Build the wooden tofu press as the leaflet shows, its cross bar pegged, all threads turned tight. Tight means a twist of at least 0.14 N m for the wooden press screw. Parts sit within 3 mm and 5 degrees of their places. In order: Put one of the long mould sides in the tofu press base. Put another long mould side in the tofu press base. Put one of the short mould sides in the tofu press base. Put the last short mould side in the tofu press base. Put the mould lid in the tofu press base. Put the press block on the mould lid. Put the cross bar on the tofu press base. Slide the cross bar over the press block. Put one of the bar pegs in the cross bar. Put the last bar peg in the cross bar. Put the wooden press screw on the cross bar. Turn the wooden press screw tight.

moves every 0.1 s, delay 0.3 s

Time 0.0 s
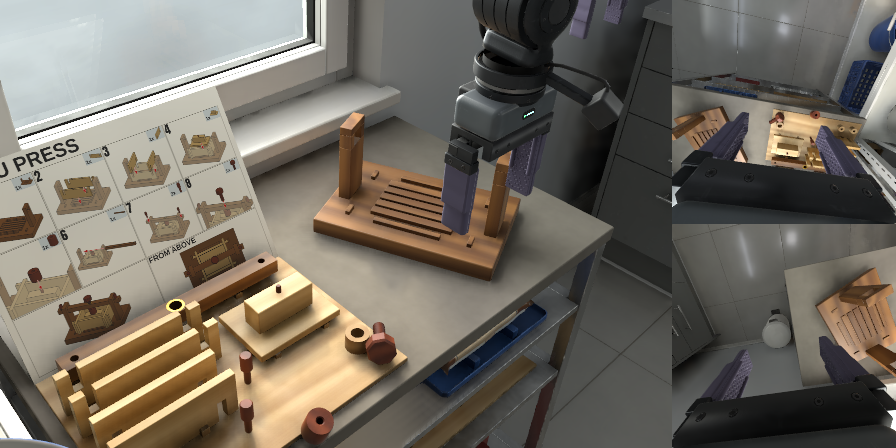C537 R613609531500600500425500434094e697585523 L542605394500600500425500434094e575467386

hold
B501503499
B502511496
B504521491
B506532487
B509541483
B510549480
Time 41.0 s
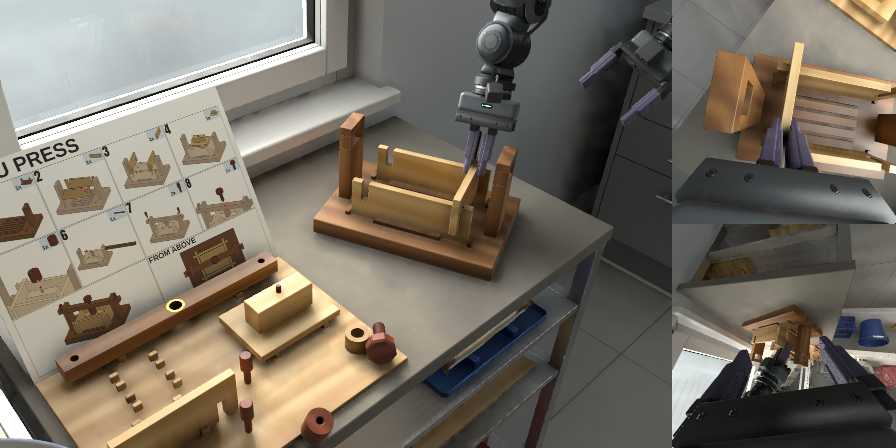C537 R622642527429566478552529420094e715565491 L563664499484591462409500540011e543549485

L500505500
hold
hold
L500500500500500500523
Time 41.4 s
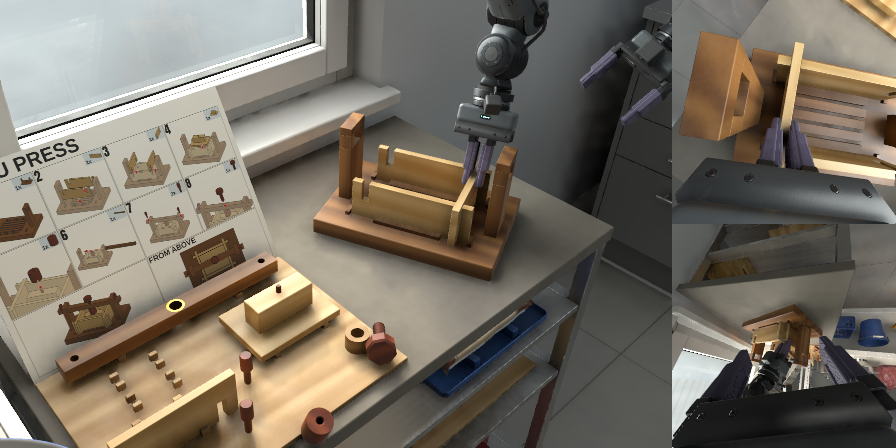C537 R622642527429566478552529420094e715565491 L563668499484591462409500541011e546553483

hold
hold
hold
hold
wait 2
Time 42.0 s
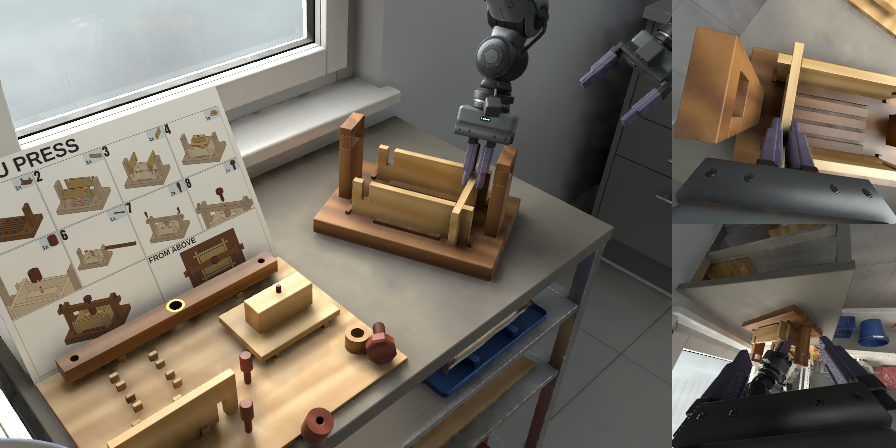C537 R622642527429566478552529420094e715565491 L563668499483591462409500541018e546553483

hold
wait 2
L499491500
L498480499
L492472493
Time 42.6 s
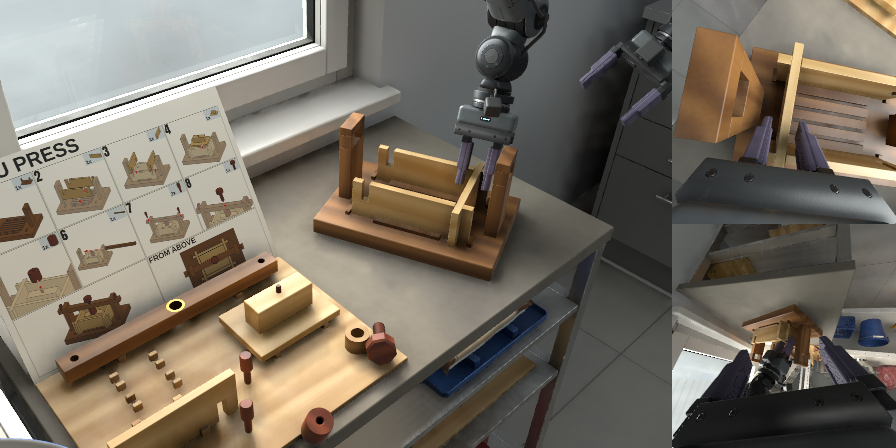C537 R622642527429566478552529420094e715565491 L563668499483591462409500541034e546553483

L486469485500502500500
L477477475500503500500
L470489466499503500500
L465496461499504500500
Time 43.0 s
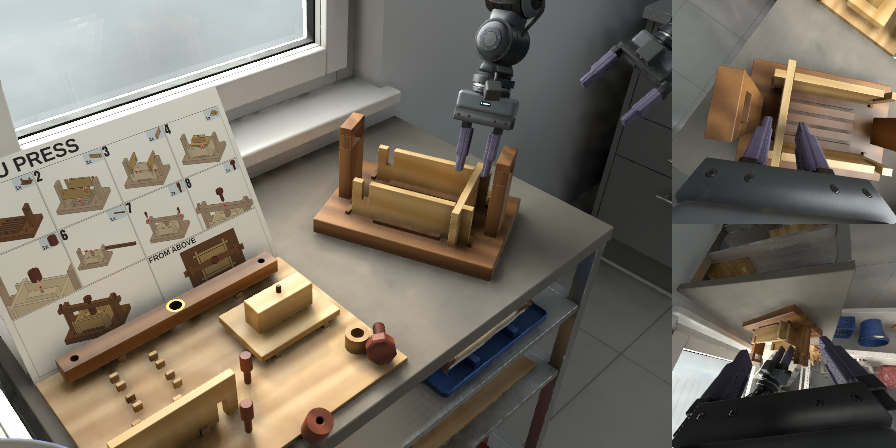C537 R623642527429566478552530420094e715565491 L561659497483591462409500541034e537548485

L464499461499504500500e459493484
L464500461499504500500e462492483
L465500461500504499500e464493480
L465500461500504500500
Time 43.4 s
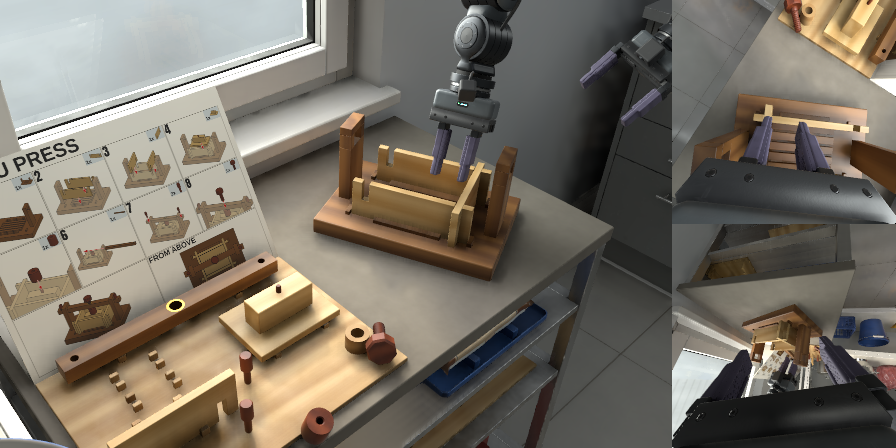C537 R622642527428566478552529420094e715565491 L547654482481591464411500546034e516543481

L465500461500504500500
L465500462500504500500e466497470
L464499461500504500500e466499464
L465500461499504500500e467500458
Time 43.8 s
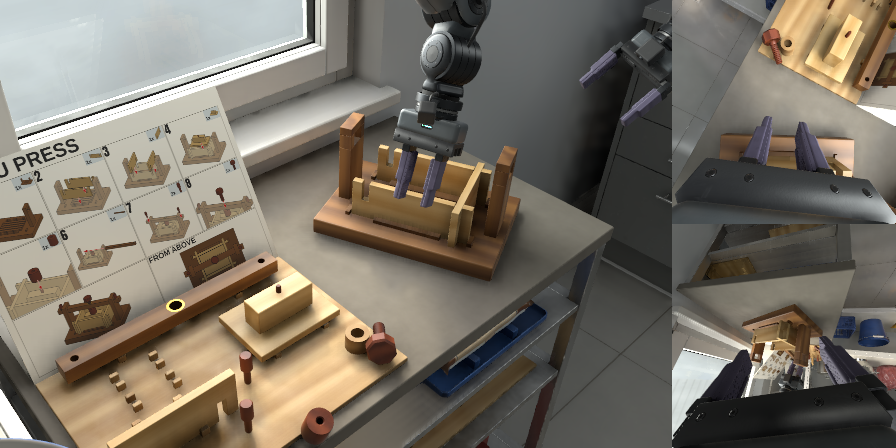C537 R622642527428566478552529420094e715565491 L532654464479591465415500552034e500539472

L464500461500505500500e469500453
L465500462500505500500e470500446
L465500462500504500500e474499441
L465500461500504500500e478495439
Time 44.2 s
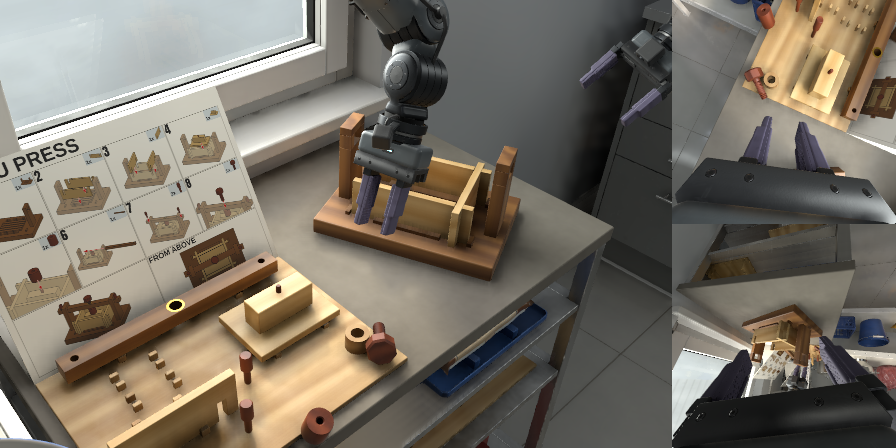C537 R622642527429566478552529420094e715565491 L514654445476591467419500558034e481538451

L465500461500504500500e482493436
L464499462500504500500e487488439
L464499461500504500500e491482446
L465500462501504500500e495481447
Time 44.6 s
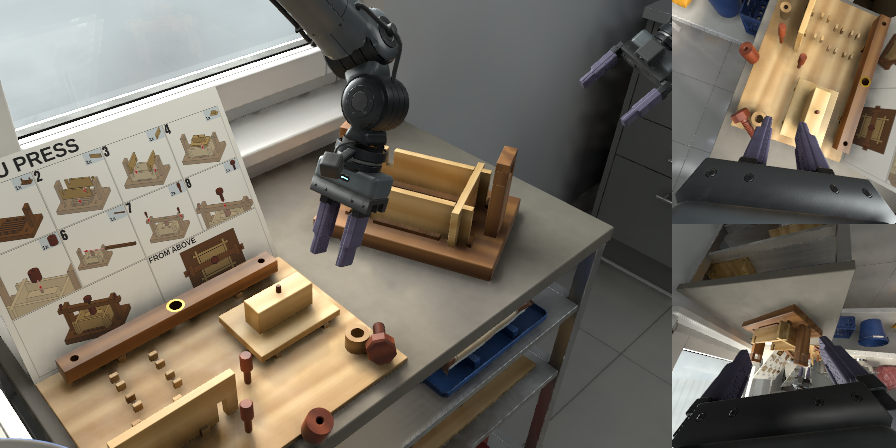C537 R622642527429566478552529420094e715565491 L500654430475591468422501563034e473537431

L465500462501505500500e499481450
L464499461500505500500
L465499462500504500500
L465500462501504500500
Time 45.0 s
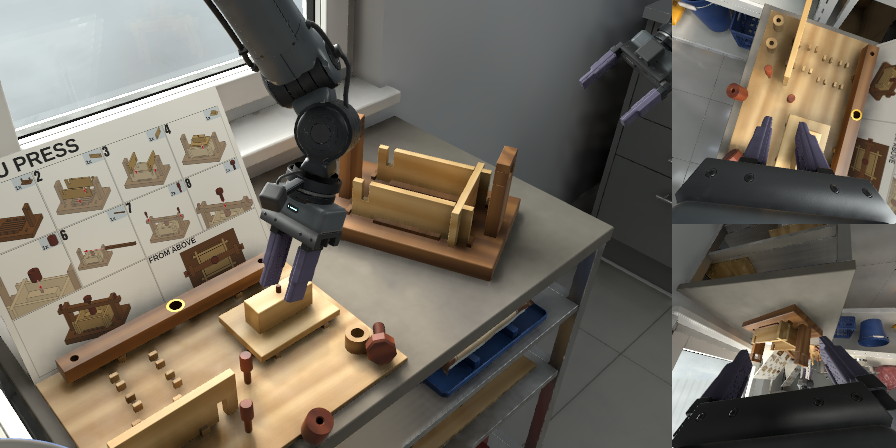C537 R622642527429566478552529420094e715565491 L482654410472591470427501568034e469528400

L466501463501504500500
L470509468500504500500
L477519476500503500500
L488522488e501514505
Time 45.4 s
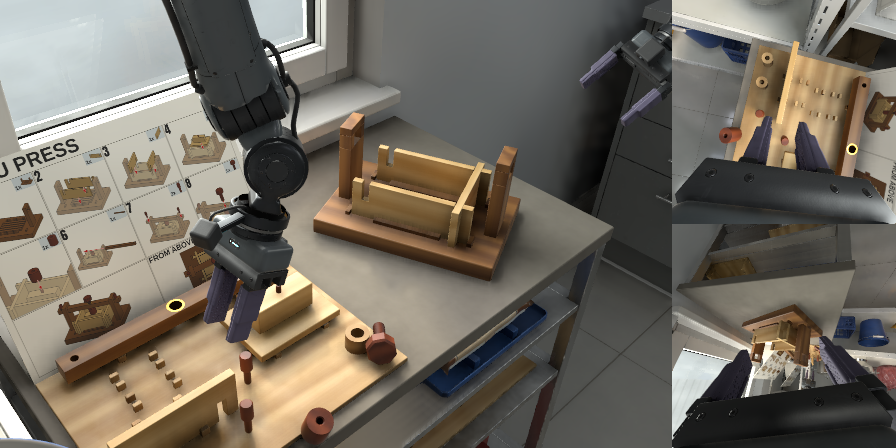C537 R622642527429566478552529420094e715565491 L468654395471591472431500572034e470521387

L496519495e501514506
L500512499e501510505
L500504501
hold
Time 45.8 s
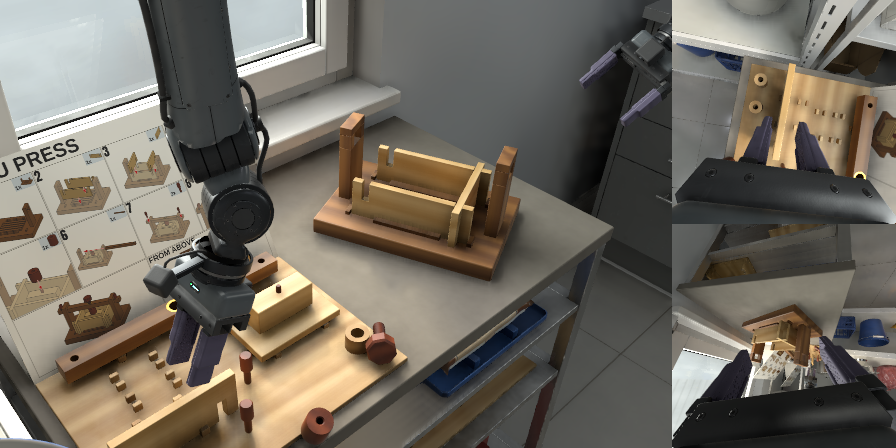C537 R622642527429566478552529420094e715565491 L460662386470591472433501574034e471524386

hold
hold
L500506500500501500500
L500512500
L501518501
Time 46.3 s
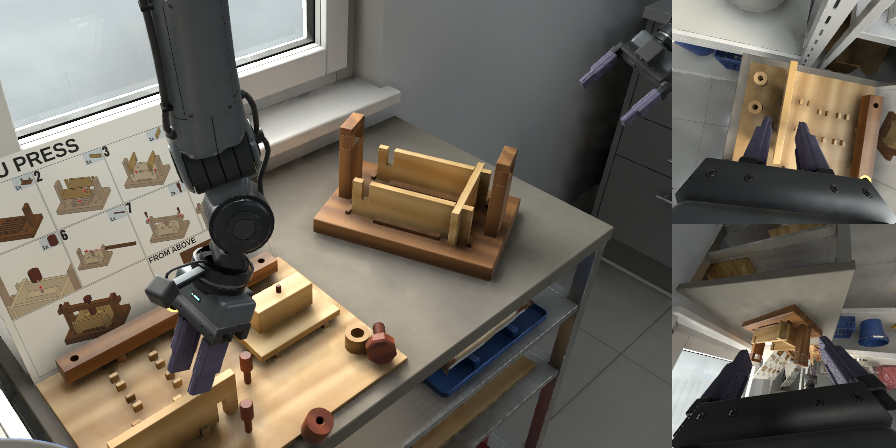C537 R622642527429566478552529420094e715565491 L460663386470591473433500574034e471525386

L501520500
L501518500
L500514500
L500507501
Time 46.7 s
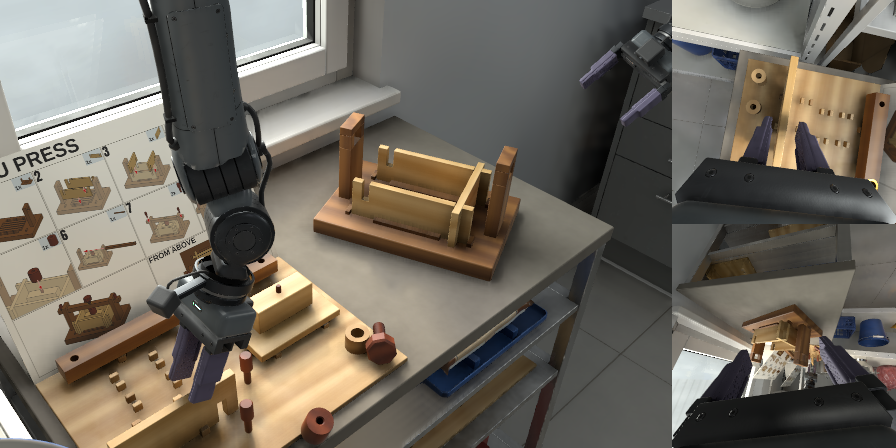C537 R622642527429566478552529420094e715565491 L460670386470591473434500575034e472532390

hold
hold
L500500500
L500500500500501501466
